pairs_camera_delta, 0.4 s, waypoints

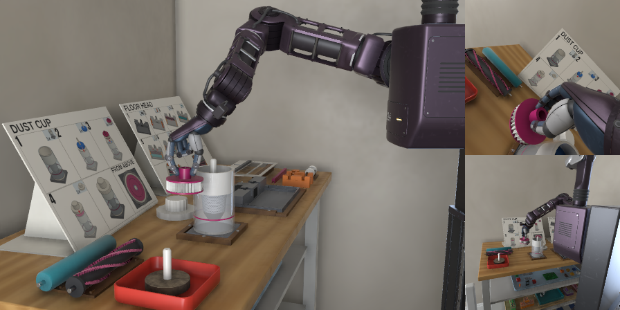R -99 31 1039, -1 98 18, -98 -5 20, 19, tips 13 22 104, 20 53 105, 5 54 105, -8 34 50, -18 33 45. Base. Camera 381, 0 -98 -18

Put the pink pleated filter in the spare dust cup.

position x=+27 y=-71 z=+30 rotation rx=+0.3 ry=-14.9 rz=-3.1 grip=-14 thumb thumb_x=+1 thumb_y=+11 thumb_z=-3 index index_x=-1 index_y=-6 index_z=-1 middle middle_x=+0 middle_y=-5 middle_z=-2 ring ring_x=+0 ring_y=+1 ring_z=-2 little little_x=+0 little_y=+1 little_z=-1 | base forward=+1 left=+0 turn_left=+0.0
